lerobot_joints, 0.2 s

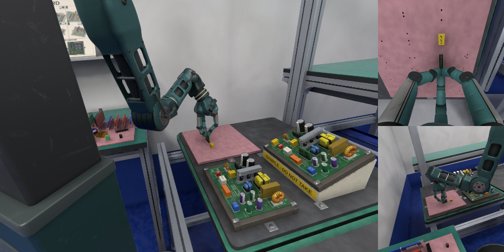R joints 0 11 99 -40 -100 -109, 450 -67 -6, 0 0 -100, -15 99 0, 0, tips 0 -8 152, 7 4 152, -7 4 152. Torso joints 716. Base. Camera -208 -304 334, 83 40 -40, 41 -91 -6
{"j1.pos": -0.3, "j2.pos": 11.3, "j3.pos": 98.7, "j4.pos": -39.9, "j5.pos": -99.9, "j6.pos": -109.3, "grip.pos": 0, "thumb_x.pos": 0.0, "thumb_y.pos": -7.6, "thumb_z.pos": 152.2, "index_x.pos": 7.2, "index_y.pos": 4.2, "index_z.pos": 152.2, "middle_x.pos": -7.3, "middle_y.pos": 4.2, "middle_z.pos": 151.9, "t1.pos": 715.6, "forward.pos": 0.0, "left.pos": 0.0, "turn_left.pos": 0.0}

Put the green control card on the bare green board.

{"j1.pos": -0.3, "j2.pos": 11.5, "j3.pos": 99.7, "j4.pos": -40.0, "j5.pos": -100.9, "j6.pos": -110.2, "grip.pos": 0, "thumb_x.pos": 0.0, "thumb_y.pos": -0.2, "thumb_z.pos": 148.3, "index_x.pos": -3.1, "index_y.pos": -1.9, "index_z.pos": 145.8, "middle_x.pos": 2.8, "middle_y.pos": -1.3, "middle_z.pos": 145.6, "t1.pos": 715.6, "forward.pos": 0.0, "left.pos": 0.0, "turn_left.pos": 0.0}
